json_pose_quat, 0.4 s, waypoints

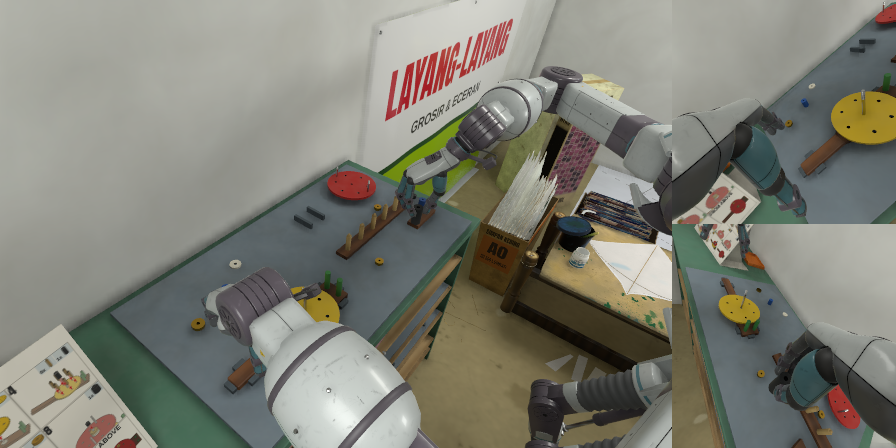R 613 -117 1028, -1 0 -100, 91 41 -2, 16, tips 21 38 153, 34 73 155, 9 75 154. L 813 420 1001, -1 0 -100, -90 44 1, 119, tips 21 14 152, 34 -129 154, 9 -130 155. Base. Camera 499 808 1677, 27 -73 -63, -92 -39 7
{"right": {"position": [0.613, -0.117, 1.028], "rotation": [0.005, -0.541, -0.841, 0.006], "gripper": 0.016, "thumb": [0.021, 0.038, 0.153], "index": [0.034, 0.073, 0.155], "middle": [0.009, 0.075, 0.154]}, "left": {"position": [0.813, 0.420, 1.001], "rotation": [0.003, 0.528, -0.849, -0.002], "gripper": 0.119, "thumb": [0.021, 0.014, 0.152], "index": [0.034, -0.129, 0.154], "middle": [0.009, -0.130, 0.155]}, "base": [0.000, 0.000, 0.000]}

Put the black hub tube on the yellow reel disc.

{"right": {"position": [0.683, 0.016, 1.027], "rotation": [0.001, -0.598, -0.802, 0.003], "gripper": 0.001, "thumb": [0.022, 0.045, 0.151], "index": [0.033, 0.068, 0.153], "middle": [0.009, 0.073, 0.153]}, "left": {"position": [0.812, 0.420, 1.002], "rotation": [0.003, 0.528, -0.849, -0.001], "index": [0.033, -0.130, 0.154]}}
